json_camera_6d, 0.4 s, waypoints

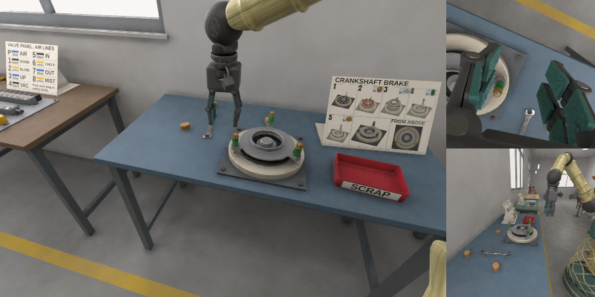R 3 -91 624, 0 79 62, -99 -9 13, 55. Base. Camera 608, 0 -78 -62
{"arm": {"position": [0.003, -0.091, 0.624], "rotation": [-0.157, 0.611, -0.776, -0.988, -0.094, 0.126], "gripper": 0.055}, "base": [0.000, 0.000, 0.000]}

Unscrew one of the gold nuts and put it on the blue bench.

{"arm": {"position": [0.026, -0.135, 0.683], "rotation": [-0.793, 0.385, -0.473, -0.610, -0.489, 0.624], "gripper": 0.044}, "base": [0.000, 0.000, 0.000]}
